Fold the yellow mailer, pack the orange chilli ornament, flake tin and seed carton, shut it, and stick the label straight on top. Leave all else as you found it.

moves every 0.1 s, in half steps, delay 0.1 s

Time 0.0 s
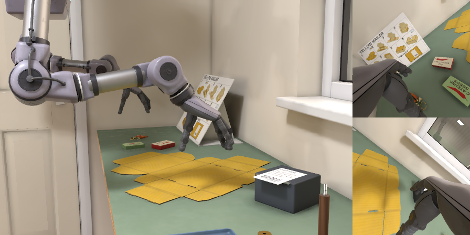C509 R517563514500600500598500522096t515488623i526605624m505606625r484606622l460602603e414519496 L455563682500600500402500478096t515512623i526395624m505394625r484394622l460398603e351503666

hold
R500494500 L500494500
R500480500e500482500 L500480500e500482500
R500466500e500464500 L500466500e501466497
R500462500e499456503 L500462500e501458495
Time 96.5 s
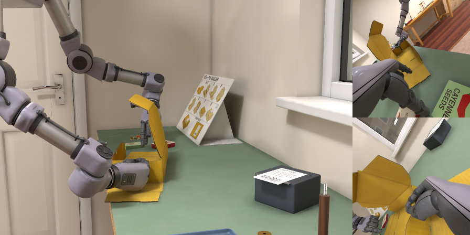C509 R472581541503502600598521497000t515541623i521548623m505545563r488543556l472540551e393516489 L471588640500599486502514599066t521507625i526395625m505456578r489459568l473463564e410507642

L467502499501498502500t496496500i499503501m500500497
Rt501514495 L424502490503494501500t497492501i499507501r500500499
Rt502515494 L394506471505490501500t499493501i499510501
L394508447507486500500t500494500i499510500
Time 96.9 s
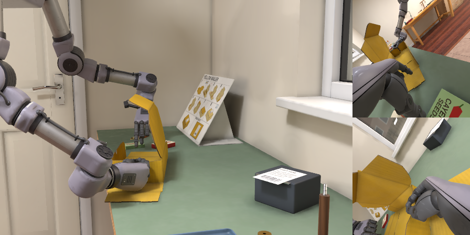C509 R472581542503502600598521497000t515541623i521548623m505545563r488543556l472540551e393516489 L462588639500599488500512599061t515504624i525401626m505456575r489460566l473462560e401509643

Ri499491496 L417510424507482500500i499503500
L439514411510480501500t501496500i500503500
Rt502515495 L468510431507484500500t500496500i499504500m500500499
Ri499490495 L484504465t500489501i499513500m500500497r500500498l500500498
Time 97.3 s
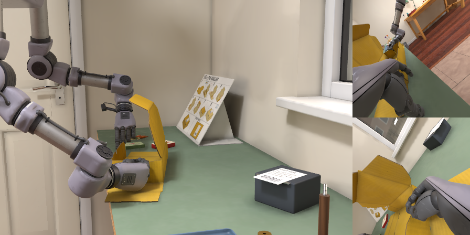C509 R472581541503502600598521497000t514541623i521548623m505545563r488543556l472540551e393516489 L447590622501600494487506599052t515499624i525408626m505456575r489460566l473462560e376512636

L496500500503498501500t500499500i500500499m500500499r500501500l500500499
Lt500502500i500497500m500500501
Lr500500501l500500501
Li500498500
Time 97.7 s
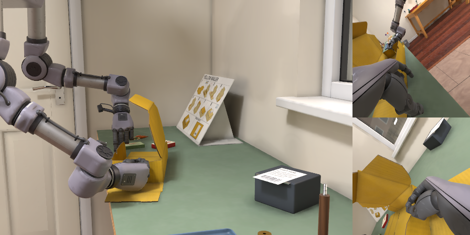C509 R472581542503502600598521497000t514541624i521548623m505545563r488543556l472540551e393516489 L446590620501600495485505599048t515497625i524410626m505457574r489460566l473462559e373513631

L508500509
L529500517
L548500518498498501500
Ri499490495 L554500512498496501500
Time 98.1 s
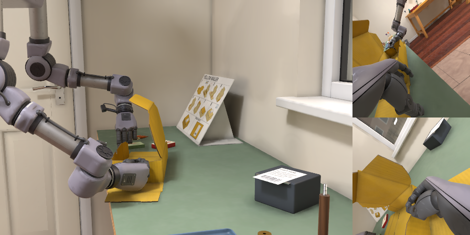C509 R472581542503502600598521497000t514542624i521548623m505545563r488543556l472540551e393516489 L451590622501600495485505599050t515498625i524409626m505456574r489460566l473462559e376513631

Rt503516494 L550500498497494499500
L550498486497494499500
L543498474495492499500
Ri499489495 L536496467489492497500
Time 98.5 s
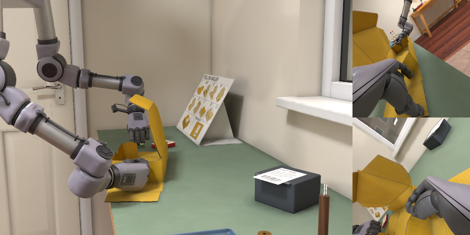C509 R472581542503502600598521497000t514542624i521548623m505545563r488543556l472540551e393516489 L462590620501600492482508598050t515498625i524410626m505456574r489460566l473462559e387514630

L522496459486494497500
L514494454485496498500
Rt503516494i499489494 L502494450485496498500
L489494451486498497500i500498500
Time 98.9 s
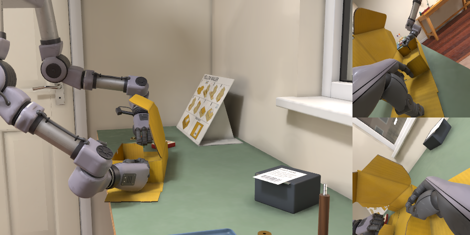C509 R472581542503502600598521497000t514542624i520548624m505545563r488543556l472540551e393516489 L468589610504598482478518596050t515498625i524410626m505456574r489460566l473462559e391515626

L477494451486500497500
L468496454486500497500
L459498464490500499500
L457500472493500500500
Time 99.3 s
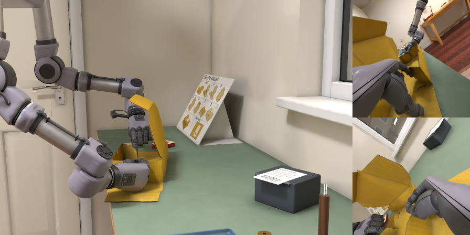C509 R472581542503502600598521497000t514542624i520548623m505545563r488543556l472540551e393516489 L464588599506596473478528594050t515498625i524409626m505456574r489460566l473462559e387516621

L464502482495500499500
L472502491
L481500500
L489500502
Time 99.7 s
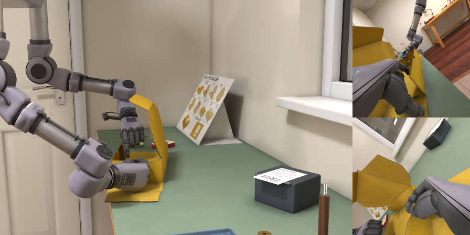C509 R472581542503502600598521497000t514542624i520548623m505545563r488543556l472540551e393516489 L458588595507595470478531593050t515498625i525409626m505456574r489460566l473462559e381516619

L507500512
L527500521504500502500
L538500536508500502500
L535504542510500501500
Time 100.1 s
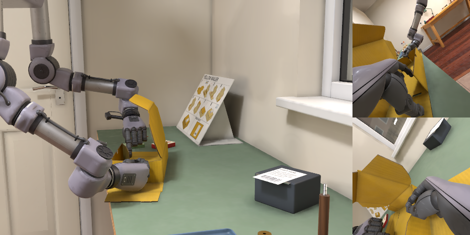C509 R472581542503502600598521497000t514542624i520548623m505545563r488543556l472540551e393516489 L462587597507596472478529593051t515498625i525408626m505456574r489460566l473462559e383516620

L524506548511500503500
L516506553512500504500i500501500
L506506557514502503500
L498506559514502503500
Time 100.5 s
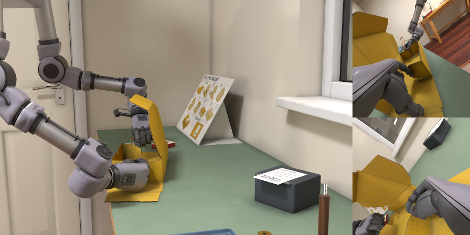C509 R472581542503502600598521497000t514542624i520548623m505545563r488543556l472540551e393516489 L467589607505598479477521595050t515498625i525409626m505456574r489460566l473462559e390515623

L495504545511502503500
L493502527
hold
L495502503
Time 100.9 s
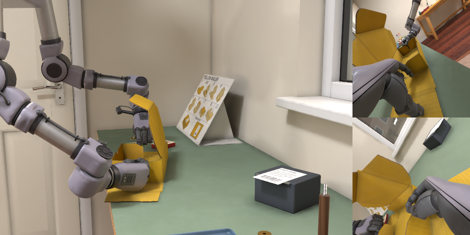C509 R472581542503502600598521497000t513542624i520548623m505545563r488543556l472540551e393516489 L467589614503599485478516596050t515498625i525409626m505456574r489460566l473462559e391515627

hold
hold
L511486522503496501500
L533464548504492502500
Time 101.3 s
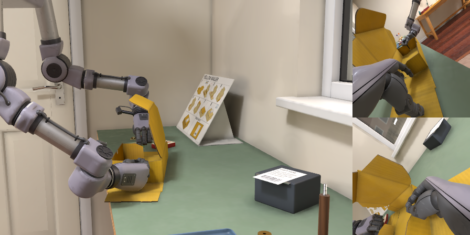C509 R472581542503502600598521497000t513542624i520548623m505545563r488543556l472540551e393516489 L467589614503599485478516596050t515498625i525409626m505456574r489460566l473462559e391515627

L555450567505488501500
L563452569507486503500
L570468554508482505500
L583482541509478504500
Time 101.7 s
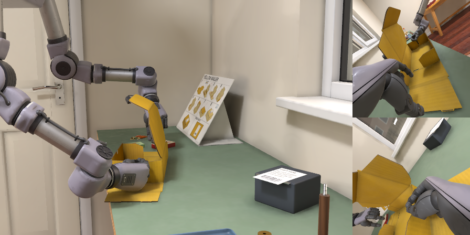C509 R472581542503502600598521497000t513542624i520548623m505545563r488543556l472540551e393516489 L479580626503599489469511595050t515498625i525409626m505456574r489460566l473462559e398512634

L579502515511478503500
L563522492508480502500
L538544463505486501500
L515560444505490501500
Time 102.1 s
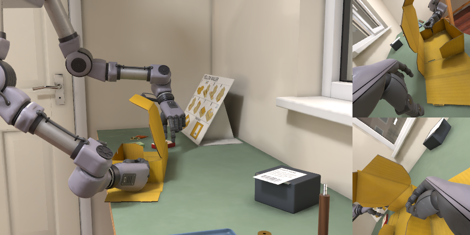C509 R472581542503502600598521497000t513542624i520548623m505545563r488543556l472540551e393516489 L495582627502600495455506589050t515498625i525409626m505456574r489460566l473462559e412510631

L485554453
L459530487
L441508515
L436500513499500498500
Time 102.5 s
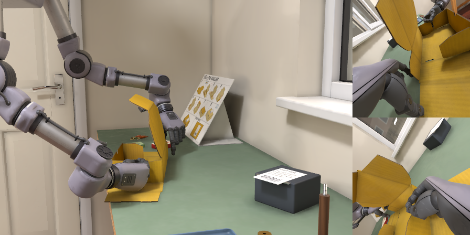C509 R472581542503502600598521497000t513542624i520548623m505545563r488543556l472540551e393516490 L492590620501600497453504588050t515498625i525409626m505456574r489460566l473462559e412511624

L434500500
L437500489496500498500
L443500476493500492500
L447498467490500487500
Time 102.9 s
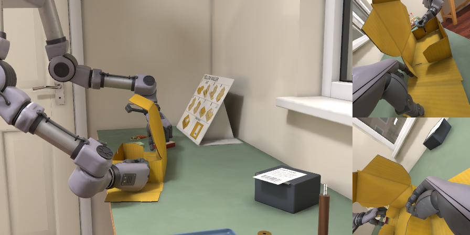C509 R472581542503502600598521497000t513542624i520547623m505545563r488543556l472540551e393516489 L480590619504600495452506588050t515498625i525409626m505456574r489460566l473462559e398514625

L459498459488500484500
L468496451487500482500
L482494448489498478500
L493494446493496476500
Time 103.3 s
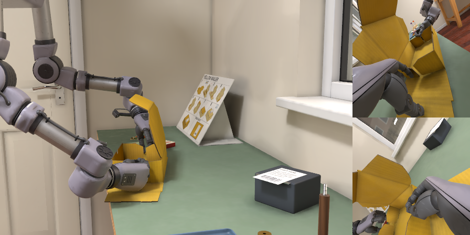C509 R472581542503502600598521497000t513542624i520547623m505545563r488543556l472540551e393516489 L474589609516598487453519586048t515498625i524413626m505456574r489460566l473462559e386515623

L504496444494494475500i501493499
L515496440498492473500i501490499
L527498451501490471500i501493499
L529502464502486473500
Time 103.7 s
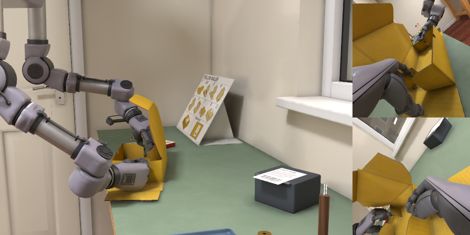C509 R471581543502502600598522497000t513542624i520548623m505545563r488543556l472540551e393516490 L477587598534593486454530583050t515498625i524410626m505456574r489460566l473462559e379516615

L525504476501486478500
L517502485501490486500
L510500494
L504500500501498497500i500498500
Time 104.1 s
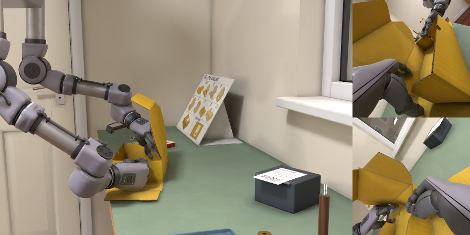C509 R471581543502502600598522497000t513542624i520548623m505545563r488543556l472540551e393516490 L482588593547587489452536580051t515498625i525408625m505456574r489460566l473462559e379516608

L491500508500504504500
L474498518499512517500
L462500534498514527500i500499500
L461502544499514529500
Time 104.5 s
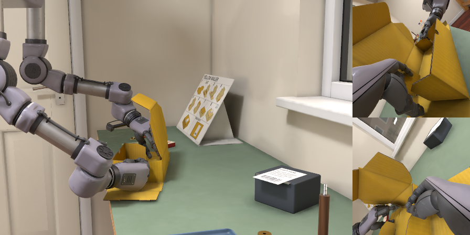C509 R471581543502502600598522498000t513542624i520548623m505545563r488543556l472540551e393516490 L479587595541590487453533582052t515498625i525406625m505456574r489460566l473462559e379516610

L468504552500512528500i500501500
L479506557502508527500i500502500
L490508560505506527500i500502500
L499508561507504526500i500502500
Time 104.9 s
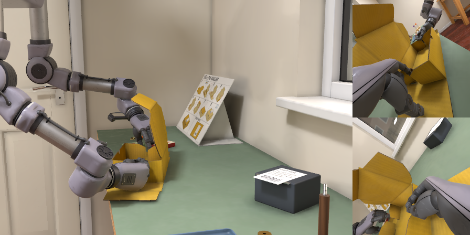C509 R471581543502502600598522498000t513542624i520548623m505545563r488543556l472540551e393516490 L474588605522596485454524585051t515498625i525408625m505456574r489460566l473462559e381516619

L504506549506502517500
L500504523
L494502506
Rt504516494 L496500500501500502500
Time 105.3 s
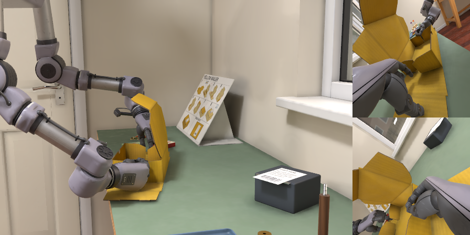C509 R471581543502502600598522497000t513542624i520548623m505545563r488543556l472540551e393516490 L474589613512599488453516587050t515498625i525409625m505456574r489460566l473462559e387515625

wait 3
Ri499489495
hold
L497502499
Rt504517494i499488494 L496502498
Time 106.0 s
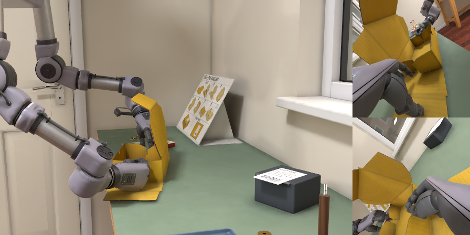C509 R471581543502502600598522498000t513543624i520548624m505545563r488543556l472540551e393516490 L474589613511599488453516587050t515498625i525409625m505456574r489460566l473462559e387515624

hold
hold
Rt504517493i499487494
L496490500499500498500
L492450491498494497500
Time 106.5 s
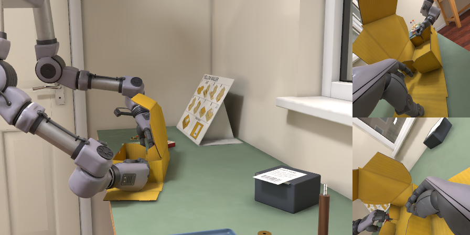C509 R471581543502502600598522498000t513543624i520548624m505545563r488543556l472540551e393516490 L474589613511599488453516587050t515498625i525409625m505456574r489460566l473462559e387515624

L488412479495488491500
L493398457491478485500
L505404439488470479500
L519428423484464477500
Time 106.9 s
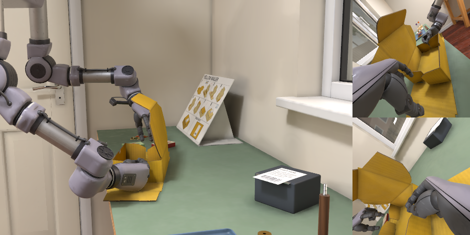C509 R472581543502501600598522498000t512543624i520547624m505545563r488543556l472540551e393516490 L474574608519597486447522582050t515498625i525409625m505456574r489460566l473462559e377515622

L530454426484466477500
L540478450491478485500
L547492481
L553498498
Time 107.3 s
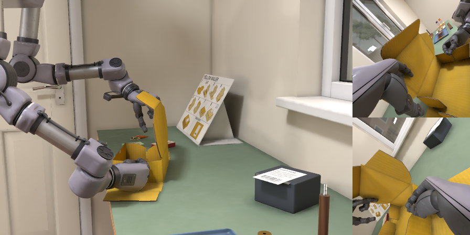C509 R471581543502501600598522498000t513544624i520548624m505545563r488543556l472540551e393516490 L480563594535592483435537566050t515498625i525409625m505456574r489460566l473462559e371515605

L543500502
L510500508
L475502517i500497500
L455504522
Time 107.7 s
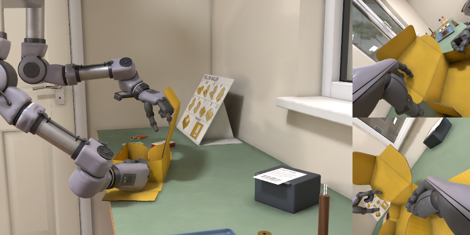C509 R471581543502501600598522498000t512544624i520547624m505545563r488543556l472540551e393516490 L489562594536592483435538566049t515498625i524411625m505456574r489460566l473462559e379516605

L459502520
L474502511
Li500501500
hold
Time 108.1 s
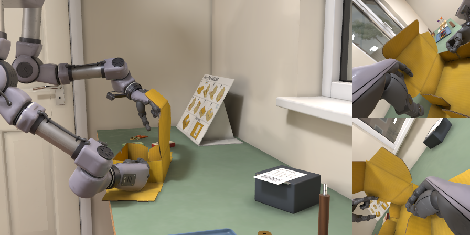C509 R471581543502501600598522498000t512544624i520547624m505545563r488543556l472540551e393516490 L482563598536592483435537566051t515498625i525408626m505456574r489460566l473462559e372515609

hold
L481520530504518507500
L465540558509536515500
L461552575513546518500
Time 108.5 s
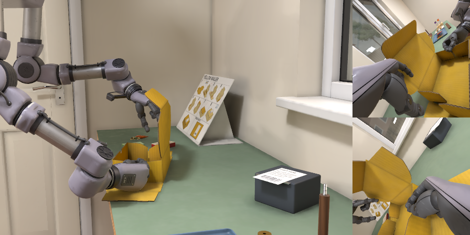C509 R471581543502502600597522498000t512544624i520547624m505545563r488543556l472540551e393516490 L480565601532593483440534572050t515498625i525409626m505456574r489460566l473462559e372515612

L466556563513546518500
L472560554513546518500
L476566545511544519500
L477574532511544519500
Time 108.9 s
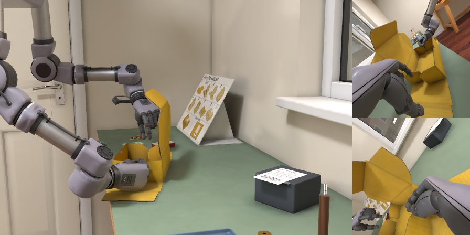C509 R471581543502501600597522498000t512544624i520547624m505545563r488543556l472540551e393516490 L473577614515598484463521591050t515498625i525409626m505456574r489460566l473462559e382514629

L476578519513542518500
L490548487503526510500
L501516460492508502500
L500498446487498498500
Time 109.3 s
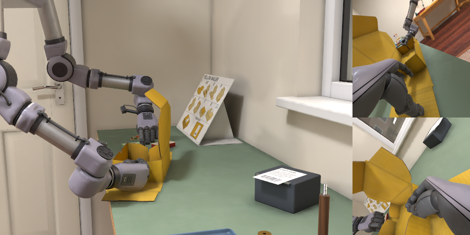C509 R471581543502501600597522498000t512544624i520547624m505545563r488543556l472540551e393516490 L470589615503599486484515598050t515498625i525409626m505456574r489460566l473462559e396514628

L491494442485498498500
L479494445485498498500
L469494449486500499500
L461498458490500499500
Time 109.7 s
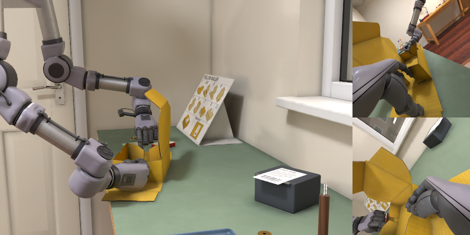C509 R471581543502501600597522498000t512544624i520547624m505545563r488543556l472540551e393516490 L469588603505597476483525595050t515498625i524410626m505456574r489460566l473462559e394515623

L460500468492500498500i500498500
L459502478
L464502487496500500500
L470502493
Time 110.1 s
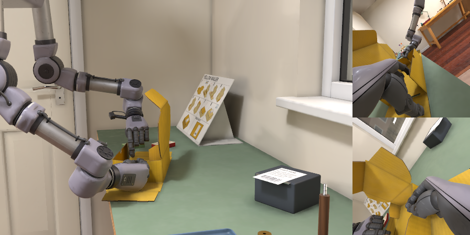C509 R471581543502501600597522498000t512544624i520547624m505545563r488543556l472540551e393516490 L461588597506596471483530594050t515498625i525409626m505456574r489460566l473462559e387516620

L479502496
hold
L495502503
L513502511
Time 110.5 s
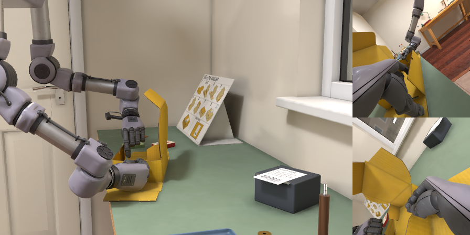C509 R471581543502501600597523498000t512543624i520546624m505545563r488543556l472540551e393516490 L459588596505595470483531594051t515498625i525408626m505456574r489460566l473462559e383516619

L537500519504500500500
L548500529508500502500i500501500
L543502537511500503500
L530504545513502502500
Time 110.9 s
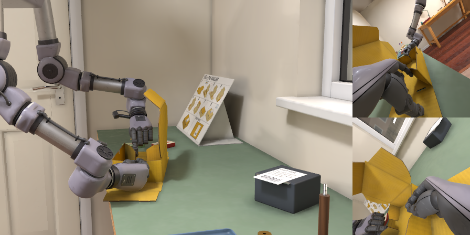C509 R471581543502501600597523498000t512543624i520546624m505545563r488543556l472540551e393516490 L466588600504596473482527595051t515498625i525408626m505456574r489460566l473462559e390516621

L520506553513502502500
L509506558514502503500
L502506557515502502500
L499506538
